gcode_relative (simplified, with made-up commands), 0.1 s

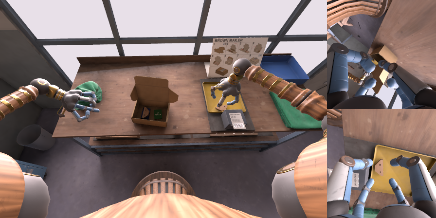R 637 -406 128, -1 0 -100, 83 -56 -1, 76, tips 0 -48 178, 48 0 178, 0 47 179, -48 0 179. L 554 386 173, -12 -76 -64, 11 63 -77, 15, tips 0 0 178, 34 0 132, 0 -34 132, -34 0 132. Base. Head -2 59. Camera 104 -1 909, 52 -2 -86, -3 -100 0

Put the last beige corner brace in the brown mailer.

T1 G91 G1 X5.1 Y-9.6 Z-17.5 A0.0 B0.0 C-1.4 S76.0
T2 G91 G1 X0.0 Y0.0 Z0.0 A0.0 B0.0 C0.0 S14.9
